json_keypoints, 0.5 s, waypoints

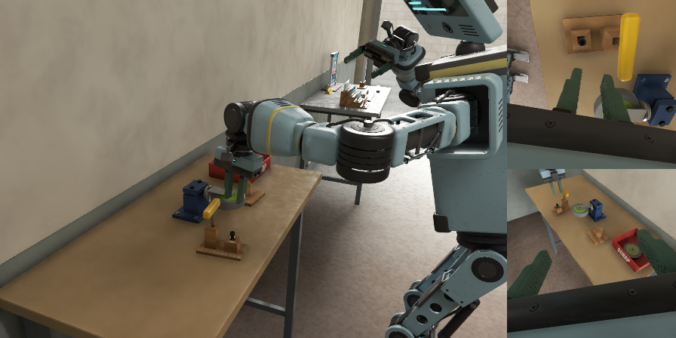R 384 -55 416, 37 83 -41, 92 -27 28, 110. L 447 537 149, 10 2 -99, 99 7 11, 26. Base. Camera -107 1252 593, 53 -76 -38, -81 -58 3
{"right": {"points": [339.7, -154.4, 465.6, 324.5, -36.9, 397.8, 444.2, -72.5, 434.0]}, "left": {"points": [434.9, 534.3, 268.6, 470.1, 538.6, 151.7, 424.7, 535.6, 146.9]}, "base": [0.0, 0.0, 0.000]}

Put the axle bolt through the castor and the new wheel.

{"right": {"points": [339.8, -154.5, 465.4, 324.6, -37.0, 397.6, 444.3, -72.5, 433.9]}, "left": {"points": [433.4, 557.8, 267.8, 455.0, 565.3, 147.8, 412.1, 549.4, 147.8]}, "base": [0.1, 0.1, 0.000]}
